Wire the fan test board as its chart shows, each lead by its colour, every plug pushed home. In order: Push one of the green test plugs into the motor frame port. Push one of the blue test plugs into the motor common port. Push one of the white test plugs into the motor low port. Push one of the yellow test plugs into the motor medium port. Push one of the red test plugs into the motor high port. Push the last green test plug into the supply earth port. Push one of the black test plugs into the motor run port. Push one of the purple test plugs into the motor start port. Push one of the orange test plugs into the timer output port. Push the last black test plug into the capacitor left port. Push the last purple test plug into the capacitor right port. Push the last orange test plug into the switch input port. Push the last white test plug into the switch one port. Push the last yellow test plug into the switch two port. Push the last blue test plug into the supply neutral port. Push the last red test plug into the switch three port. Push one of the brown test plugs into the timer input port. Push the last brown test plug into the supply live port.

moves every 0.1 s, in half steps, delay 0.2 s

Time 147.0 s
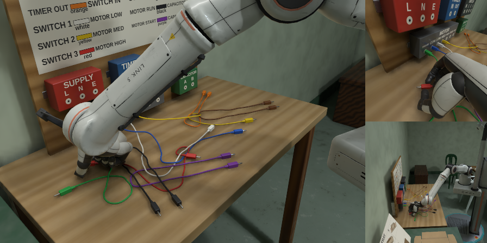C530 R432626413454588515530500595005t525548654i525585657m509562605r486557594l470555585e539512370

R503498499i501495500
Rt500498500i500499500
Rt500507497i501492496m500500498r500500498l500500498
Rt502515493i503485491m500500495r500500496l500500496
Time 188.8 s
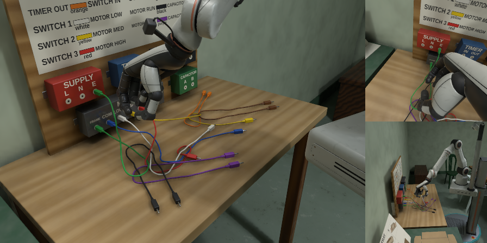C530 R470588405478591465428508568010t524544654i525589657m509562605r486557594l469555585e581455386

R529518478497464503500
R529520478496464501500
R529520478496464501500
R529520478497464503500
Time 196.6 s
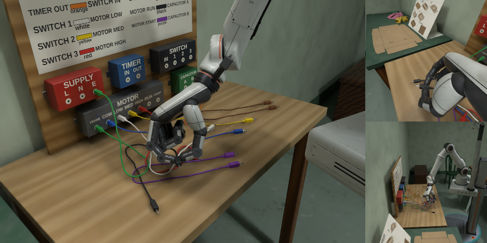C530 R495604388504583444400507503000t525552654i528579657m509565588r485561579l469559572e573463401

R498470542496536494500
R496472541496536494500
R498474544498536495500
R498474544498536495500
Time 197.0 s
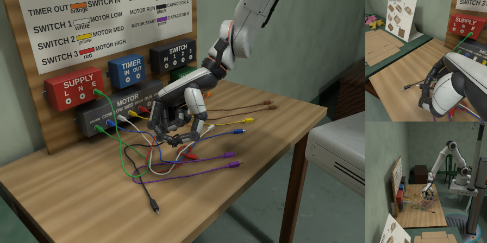C530 R493597398490580441407512533000t525552654i527579657m509565588r485561579l469559572e580458398

R498476544496536494500
R498478544498536495500
R498478544498536495500
R498478544498536495500
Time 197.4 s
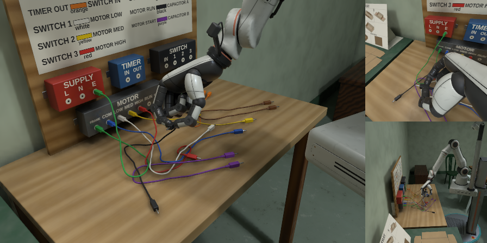C530 R491593406479579443418517554000t525552654i527579657m509565588r485561579l469559572e586455395

R498478544498536495500
R496480541497536497500
R496482543497536497500
R498486544498536495500
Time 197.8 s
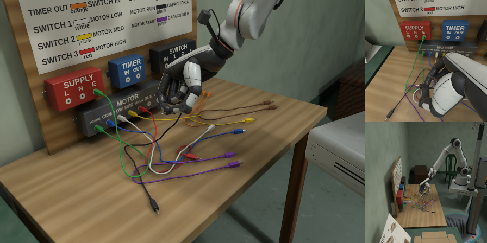C530 R490588417466578448436522574000t525552654i527579657m509565588r485561579l469559572e590453392

R495486545497538497500
R495488545497538497500
R495494545498536495500
R493496544499534496500
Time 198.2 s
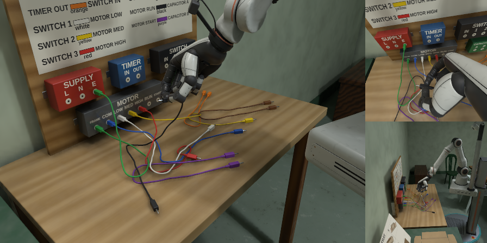C530 R488585427454578456460526588000t525552654i527579657m509565588r485561579l469559572e591452391

R496498530499524497500
R499498516501514498500
R498496512501510498500t503517492i503482489
R499498508501508498500t503513494i502486492m500500499r500501499l500501499
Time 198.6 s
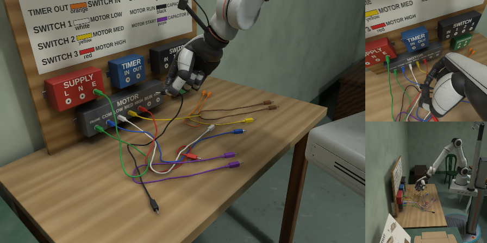C530 R486586435448578465480529594000t525552654i527579657m509565588r485561579l469559572e590452391

R499500510500508500500t502509496i501490494m500500498r500501498
R498498512500508500500t502508497i501491495m500500499r500500499
R500498513502508501500m500500501l501500501
R501500511500510500500r500500501
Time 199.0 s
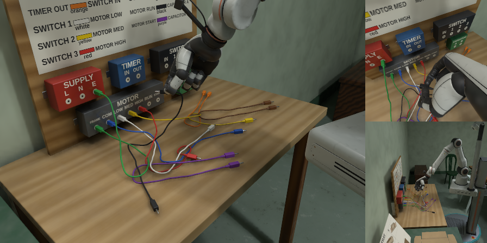C530 R485585438446578468487529595000t526551654i526579656m509565587r486562578l468560571e589453391

R498502512500512500500
R496506524498520499500
R493512538498530499500
R491518545497536497500t501510496l501499500
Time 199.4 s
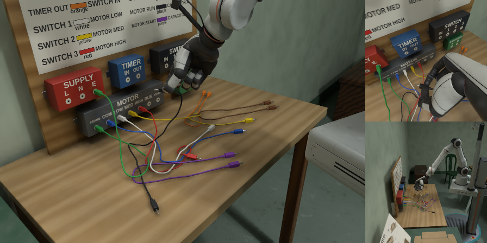C530 R484586441444578473495530595000t526551654i526579656m509565588r486562579l468560572e587454392

R488522547497538497500t501512495i502489494
R491526545499540497500t502514494i503487492
R491528544499538497500t502516493i503485491
R491528544499538497500t502518491i502483489
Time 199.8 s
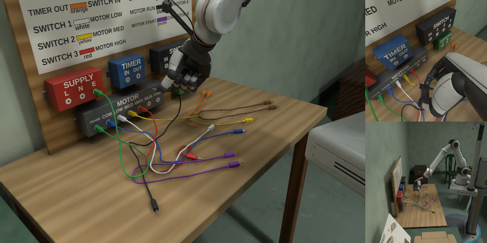C530 R481592453440579488524532592000t526552654i527579657m509565588r486562579l469559572e578458395

R494530542501538498500t503519490i502481487
R495532540500538500500i500480487
R495532539500538500500
R496528535500534500500i503481488
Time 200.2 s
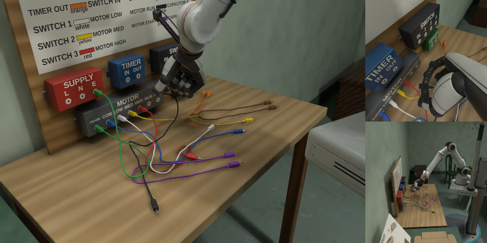C530 R479598462440580502546533582000t526552654i529579656m509565588r486562579l469559572e569465399

R497526528501526498500
R492534523500516500500
R485544518
R487542514
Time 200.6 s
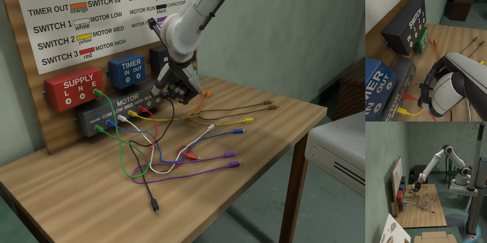C530 R477606471442580516564533569000t527552654i528579656m509565588r486562579l469559572e561472403

R490532509
R496522505502500501500
R499514502
R500504500t502518491i502482489
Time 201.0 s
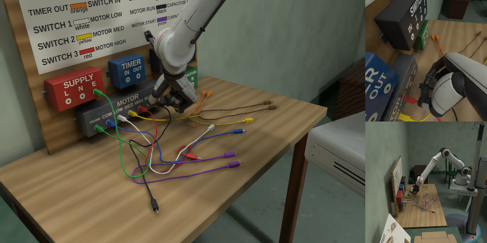C530 R474614473442580516565533569000t527552654i528579656m509565588r486562579l469559572e556479406

Rt502514493i501486492m500500499r499500499l500501499
Rt501509496i501491495r499501498
Rt501508496i502492496r500500499
Rl501500501
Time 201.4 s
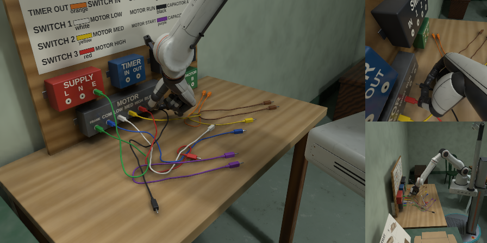C530 R474615474442580516565533569000t527551654i527579656m509565588r485562579l468560571e555479406

Rm500500501
R503498499
hold
hold
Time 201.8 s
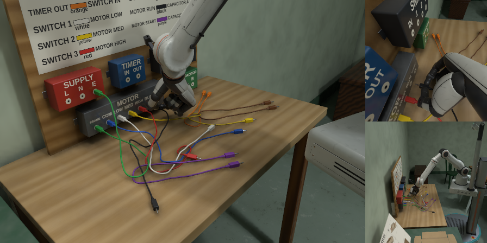C530 R474615473442580516564533569000t527551654i527579656m509565588r486562578l468560572e555479406

R499494504498496495500
R494492506494494492500
R490492509t501510496i501491495r500500501l501499501
R493496508496498499500
R494498506t501509496
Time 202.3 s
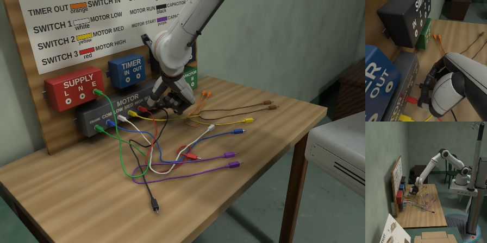C530 R473614474445582513564532570000t527551654i527579656m509565588r486562579l468560572e555480407

R496498505i501492496
R499500504
R501502503
R502502501
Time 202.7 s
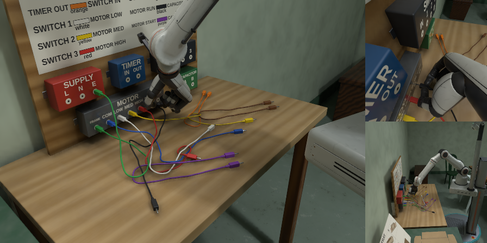C530 R471614476445582512564533570000t527551654i526579656m509565588r486562580l469559572e555481408

R502502501
hold
hold
R499494502t501510496i502491495
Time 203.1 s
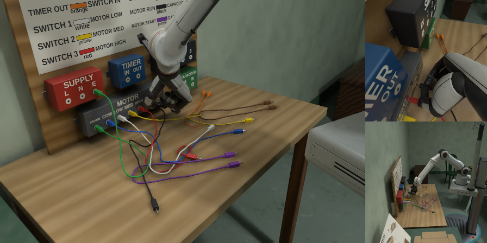C530 R471615476445582512564533570000t527551654i526579656m509565588r486562580l469559572e554482408

R497492503t501512495i502489494
Rt502514494i503487493
Rt502516492i503485491
Rt502518491i503483490
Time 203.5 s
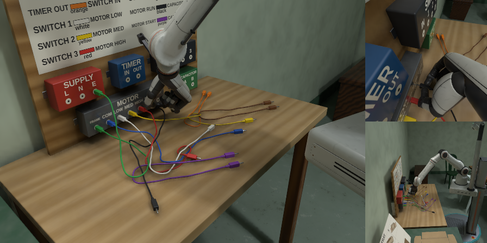C530 R471615476445582512564533570000t526551654i526579656m509565588r486562580l469559572e554482408

Rt503520490i504481489
Ri503481488
R496494501
R496496501
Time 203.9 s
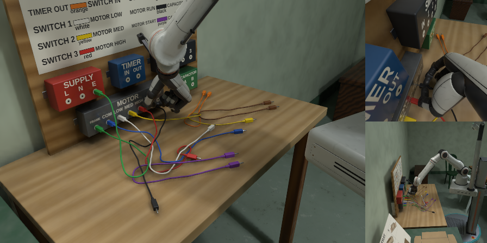C530 R471615477445582512564533570000t526552654i527579656m509565588r486562580l469559572e554482408

R495494502
R492494504
R492494504
R493494502
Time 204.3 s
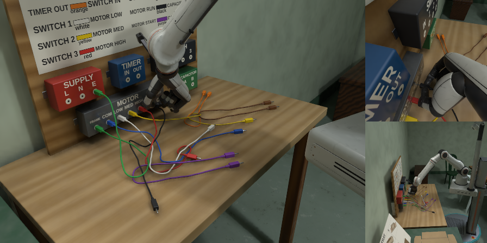C530 R470614477445582512564533570000t526552654i526579656m509565588r486562580l469559572e554482408

R490494503
R488494504
R487494506
R487494506501500503500
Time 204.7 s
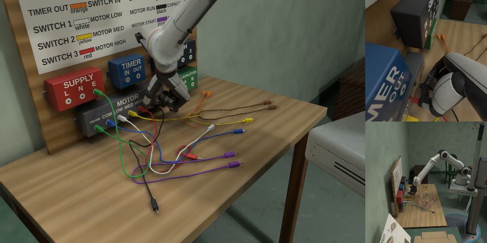C530 R470614477445583512564532570000t526552654i526579656m509565588r486562580l469559572e554483408

R487494508
R485494507
R484494509t502519490
R484494509
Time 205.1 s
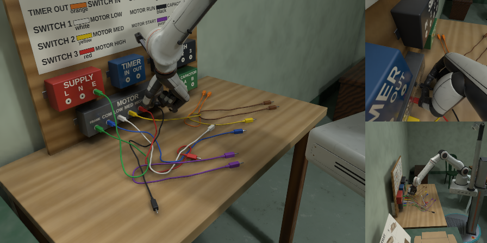C530 R469614477445582513564532570000t525552654i526580656m509565588r486562580l469559572e553483408

hold
hold
hold
R491494501
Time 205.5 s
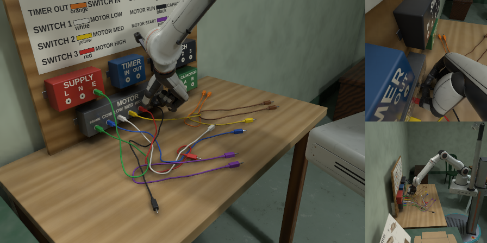C530 R468614478445582513564532570000t523553653i526580656m509565588r486562580l469559572e553484409

R493494502t503514493i503484491
R497496501t501505498i501494498
R501496503t500499500i500501500
R503498503
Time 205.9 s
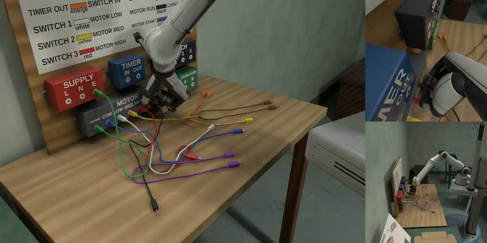C530 R468614478444582513564533570000t523552653i526580656m509565588r486562580l469559572e553484409

R502498501t500498500i500502500
Rt501498500i500502500
Rt500494501i499506500m500499503r500499502l500499502
Rt501494500i499507499m500498509r500500505l500499504
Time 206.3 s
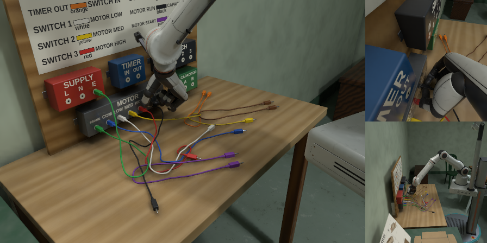C530 R468614479444582513564533570002t523550654i526583657m509565588r486562580l469559572e553483409

Ri499505500m500497510r500499506l500498504
R507492498t501499500m499498510r500495506l501498507
R512484496t500500501m499500507r500496506l501498506
R518476489m500500503r500498506l500501504
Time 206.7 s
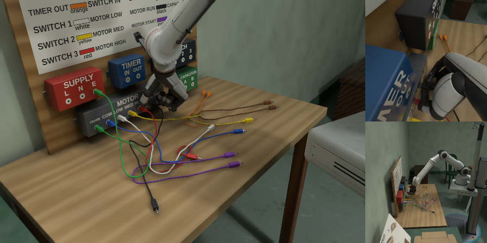C530 R468614479444582512564533570010t524544654i525589656m509562598r486560585l469557577e554483409

R525472483i500499500m500501503r500501505l501500502
R528474480r500500503l501500502
R527478482
R518486489m500500501l500499502
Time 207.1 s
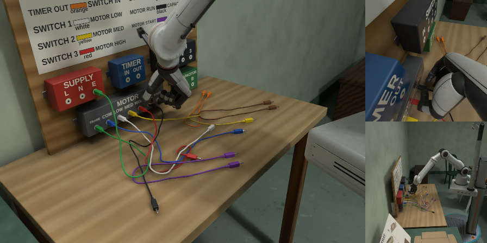C530 R472609476444582513564533570010t524544655i525590657m509562604r486557593l469556583e558477406

R508494496m500500501
hold
Rl501500500
R504498501
